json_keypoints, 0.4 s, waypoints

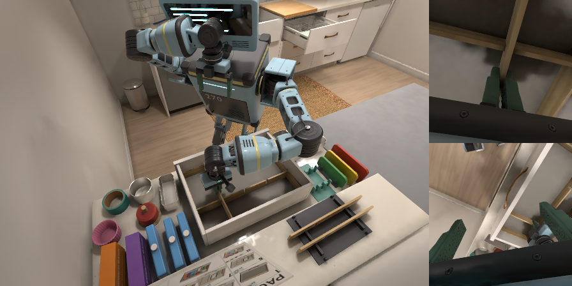R 293 59 363, 0 0 -100, 0 100 0, 110. L 526 170 57, 0 0 -100, 77 -64 0, 5. Base. Camera 893 391 802, -59 -35 -73, -45 89 -6
{"right": {"points": [292.9, 59.1, 483.0, 293.0, -5.9, 363.0, 292.9, 124.1, 363.1]}, "left": {"points": [526.5, 170.0, 176.9, 536.1, 162.0, 56.9, 516.6, 178.2, 56.9]}, "base": [0.0, 0.0, 0.000]}

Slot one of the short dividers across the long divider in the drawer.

{"right": {"points": [292.9, 59.1, 483.2, 293.0, -5.9, 363.2, 292.9, 124.1, 363.2]}, "left": {"points": [526.7, 170.3, 155.9, 534.4, 163.9, 35.9, 519.0, 176.6, 35.9]}, "base": [0.0, -0.1, 0.000]}
